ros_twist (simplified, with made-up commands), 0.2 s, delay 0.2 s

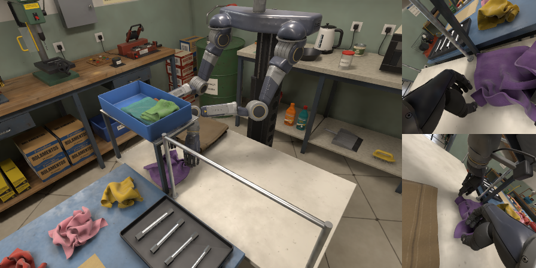R 559 -122 61, 8 16 -98, 47 87 18, 26, tips 15 26 124, 21 67 125, 4 67 125, -12 68 122, -28 70 110. L 581 35 56, -3 -3 -100, -80 -59 4, 32, tips 15 -23 124, 21 -70 126, 4 -70 125, -13 -71 122, -28 -73 109. Base. Camera 1131 719 845, -55 -60 -58, -71 70 -5

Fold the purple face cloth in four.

right_twist: {linear: {x: 0.005, y: 0.003, z: -0.013}, angular: {x: 0.00, y: 0.00, z: 0.00}}
right_gripper: {position: 0.026}
right_thumb: {thumb_x: 0.000, thumb_y: 0.000, thumb_z: 0.000}
right_index: {index_x: 0.000, index_y: 0.000, index_z: 0.000}
right_middle: {middle_x: 0.000, middle_y: 0.000, middle_z: 0.000}
right_ring: {ring_x: 0.000, ring_y: 0.000, ring_z: 0.000}
right_little: {little_x: 0.000, little_y: 0.000, little_z: 0.000}
left_twist: {linear: {x: 0.001, y: 0.003, z: -0.014}, angular: {x: 0.00, y: 0.00, z: 0.00}}
left_gripper: {position: 0.032}
left_thumb: {thumb_x: 0.000, thumb_y: 0.000, thumb_z: 0.000}
left_index: {index_x: 0.000, index_y: 0.000, index_z: 0.000}
left_middle: {middle_x: 0.000, middle_y: 0.000, middle_z: 0.000}
left_ring: {ring_x: 0.000, ring_y: 0.000, ring_z: 0.000}
left_little: {little_x: 0.000, little_y: 0.000, little_z: 0.000}
cmd_vel: {linear: {x: 0.000, y: 0.000}, angular: {z: 0.00}}
